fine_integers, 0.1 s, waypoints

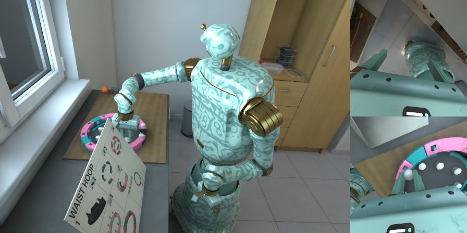R 491 -127 872, 1 0 -100, 85 -52 0, 23. L 254 237 690, 0 0 -100, 0 -100 0, 110. Base. Camera 696 665 1533, -42 -73 -54, -89 45 8
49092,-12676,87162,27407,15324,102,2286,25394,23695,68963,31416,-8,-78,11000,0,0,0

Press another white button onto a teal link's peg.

48741,-11662,86373,27355,15440,133,1282,25386,23662,68925,31415,-2,-6,11000,-42,-37,2
